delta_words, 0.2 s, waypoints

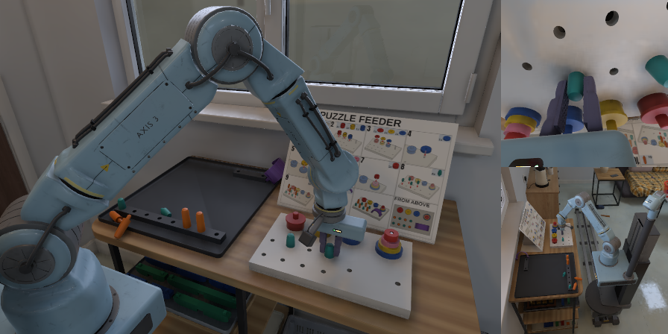R 154 487 573, 0 100 1, -90 0 43, 19. Base. Camera 532, -1 44 90, 100 3 0

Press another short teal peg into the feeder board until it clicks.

R up 1 tipaway 0 open 11 B500500500
